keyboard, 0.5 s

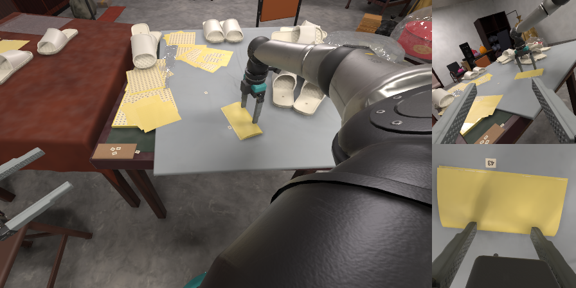R 120 510 545, 0 100 0, -38 0 93, 78. L -307 326 191, 66 0 75, 72 29 -63, 80. Camera 531, 0 79 62, 100 0 0

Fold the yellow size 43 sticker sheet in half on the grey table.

R> f4 w1
